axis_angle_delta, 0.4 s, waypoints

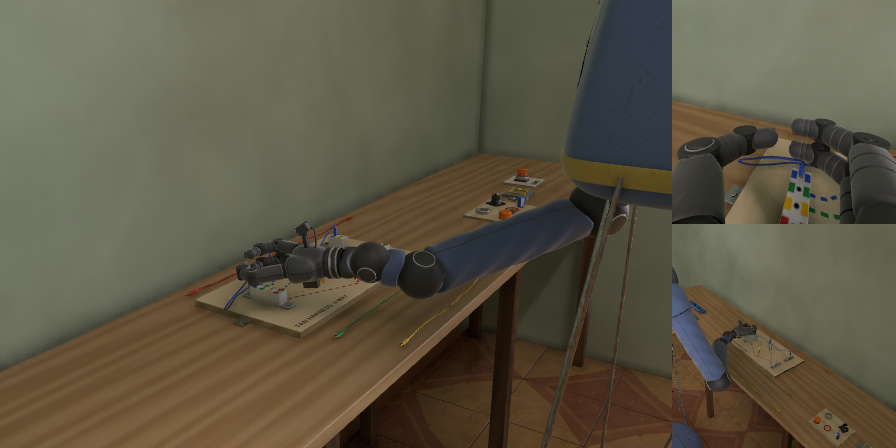R 795 36 100, 96 24 -13, 25 -97 3, 13, tips 0 -19 159, 15 17 160, -15 17 160. Base. Camera -66 1033 604, 52 -80 -31, -84 -54 0

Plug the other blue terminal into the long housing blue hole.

position: -0.1 -0.2 -0.9; gripper: 1.3; thumb: 0.0 -0.1 0.0; index: 0.0 0.1 0.0; middle: 0.0 0.0 0.0
base: 0.0 0.0 0.0
